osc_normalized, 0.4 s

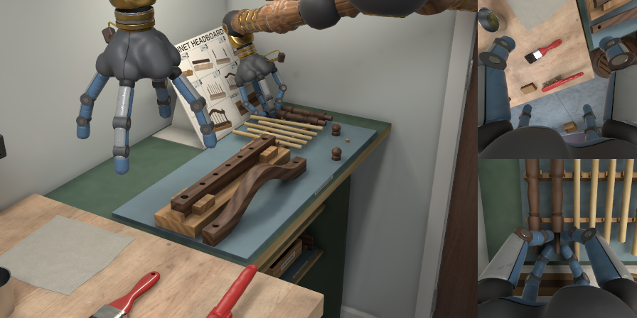R 674 -516 42, -39 14 -91, 85 44 -30, 27, tips 0 -23 179, 23 0 179, 0 23 179, -24 0 179. L 746 382 350, 0 0 -100, 0 -100 0, 195, tips 0 110 179, 110 0 179, 0 -110 179, -110 0 179. Base. Camera 399 1294 777, 18 -88 -44, -98 -20 -1

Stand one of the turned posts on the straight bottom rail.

[0.000, 0.000, 0.000, 0.000, 0.000, 0.000, 0.84, 0.000, 0.038, 0.000, -0.038, 0.000, 0.000, 0.001, -0.033, -0.001, 0.037, 0.000, 0.000, 0.000, 0.000, 0.000, 0.000, 0.000, 0.000, -1.00, 0.000, 0.000, 0.000, 0.000, 0.000, 0.000, 0.000, 0.000, 0.000, 0.000, 0.000, 0.000, 0.000, 0.000, 0.000]
